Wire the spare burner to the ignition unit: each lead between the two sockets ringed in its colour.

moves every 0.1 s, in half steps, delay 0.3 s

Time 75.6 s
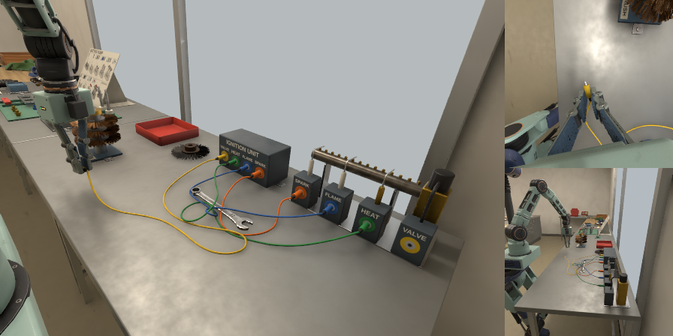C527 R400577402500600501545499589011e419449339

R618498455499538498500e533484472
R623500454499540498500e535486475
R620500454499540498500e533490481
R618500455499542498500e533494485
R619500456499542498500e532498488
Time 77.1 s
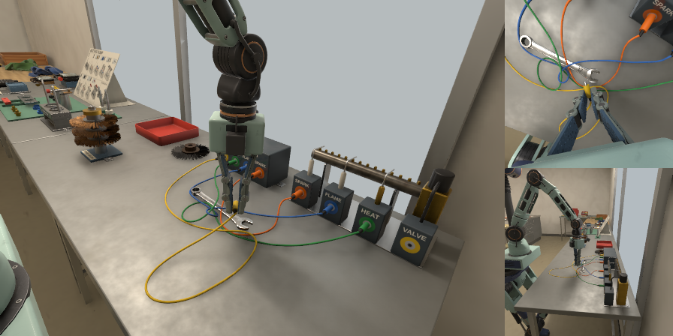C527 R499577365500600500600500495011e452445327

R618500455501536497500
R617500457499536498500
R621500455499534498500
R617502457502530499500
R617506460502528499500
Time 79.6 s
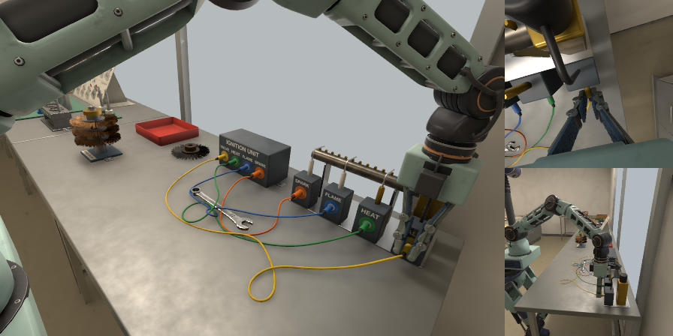C527 R577582345499600499572500430011e497480332

R532496535508500489500
hold
R517496520504500491500
R508498512503500494500
R502498504503500496500
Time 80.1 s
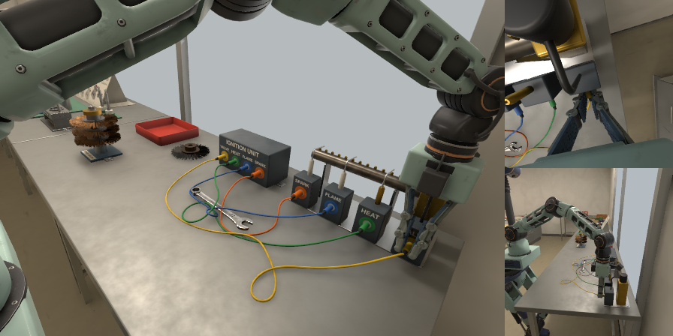C527 R578582346498600500572501430011e499483332

R497500499
hold
R497498499500500500500
hold
hold
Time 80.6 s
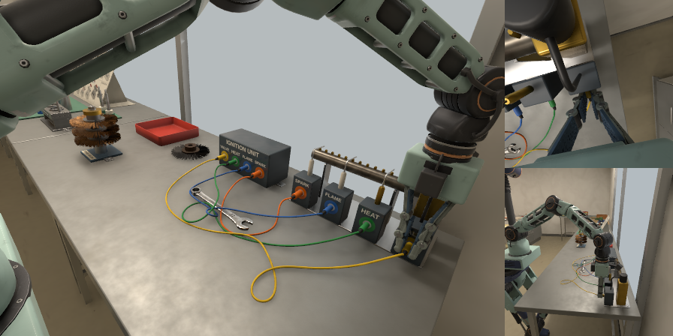C527 R578582346500600500572500430011e497480332

R497498499498498501517
hold
R500500500500500500500
R500500500
hold
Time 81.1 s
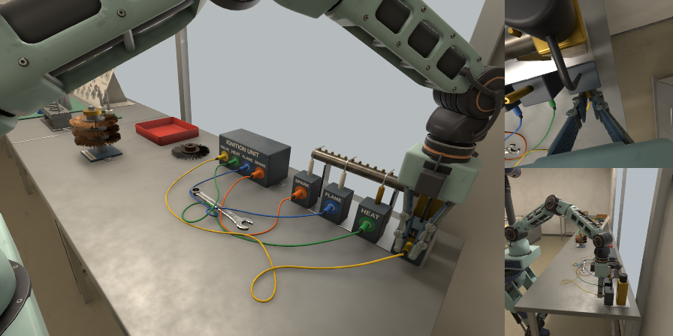C527 R577582346500600500572500431014e497480332

hold
R495486496
R490462489
R478434475
R462414461
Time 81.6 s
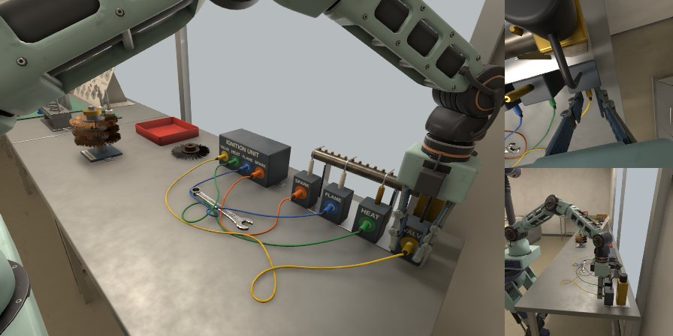C527 R577582346500600500572500431028e497480332

R451404449
R442402440
R446418444
R458440459e457456477
R475464474e475478491
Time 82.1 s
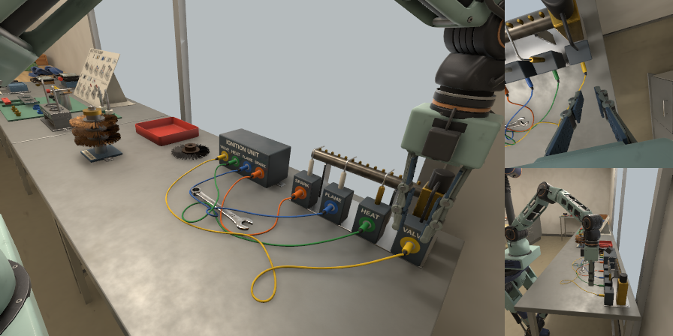C527 R568561336501600500572499431028e487464327

R490488489
hold
hold
R500500500
hold
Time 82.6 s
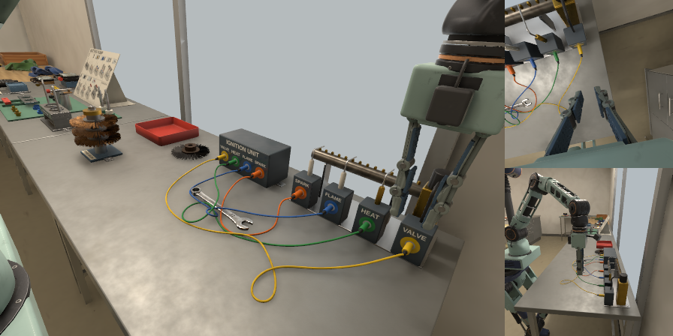C527 R560549328501600500572500431028e476453321

hold
hold
hold
hold
hold
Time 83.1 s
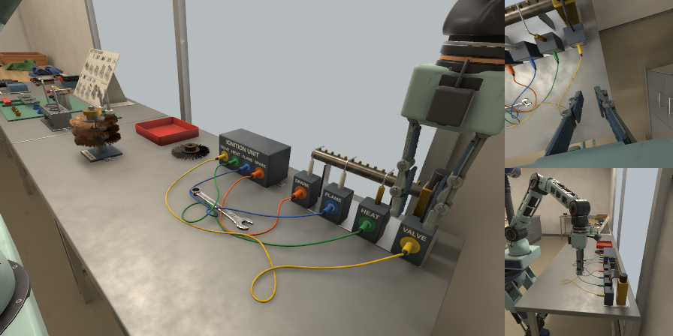C527 R560549328500600500572500431028e477453321

hold
hold
hold
hold
hold
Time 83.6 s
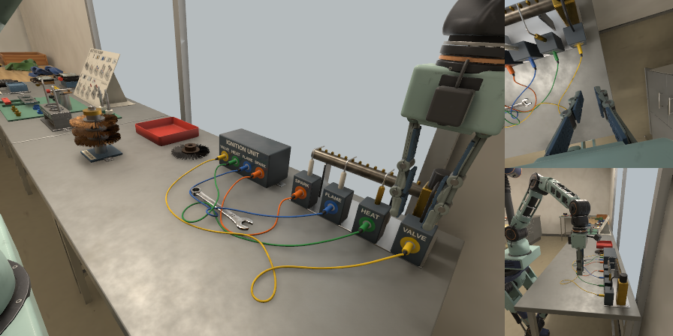C527 R560550328500600500572500431028e477453321

done
